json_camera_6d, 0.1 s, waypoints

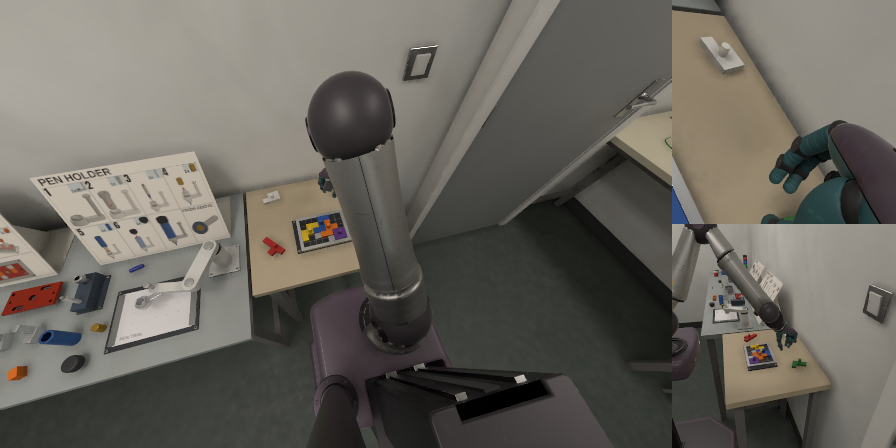R -22 -118 817, 0 52 85, -71 -60 37, 25, tips 14 27 124, 24 67 126, 7 67 125, -10 41 65, -22 40 59. Camera 714, 0 -52 -85
{"arm": {"position": [-0.022, -0.118, 0.817], "rotation": [-0.706, 0.604, -0.371, -0.709, -0.603, 0.367], "gripper": 0.025, "thumb": [0.014, 0.027, 0.124], "index": [0.024, 0.067, 0.126], "middle": [0.007, 0.067, 0.125], "ring": [-0.010, 0.041, 0.065], "little": [-0.022, 0.040, 0.059]}}

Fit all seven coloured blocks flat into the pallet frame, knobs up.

{"arm": {"position": [0.013, -0.164, 0.862], "rotation": [-0.697, 0.596, -0.399, -0.715, -0.619, 0.325], "gripper": 0.025, "thumb": [0.015, 0.027, 0.124], "index": [0.024, 0.067, 0.126], "middle": [0.007, 0.067, 0.125], "ring": [-0.010, 0.040, 0.066], "little": [-0.021, 0.039, 0.060]}}
